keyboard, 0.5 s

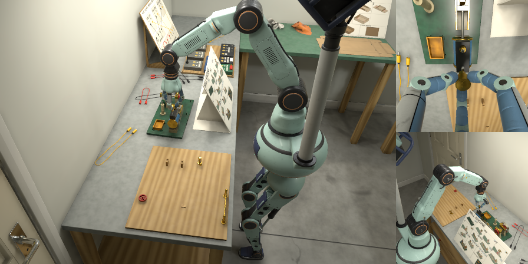R -97 821 1157, 0 100 -1, 77 -1 -64, 18, tips 0 -16 146, 16 9 146, -15 8 146. Base. Camera 1853, 2 65 76, 100 -3 0

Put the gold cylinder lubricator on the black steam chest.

> f7 k2 l1 x15
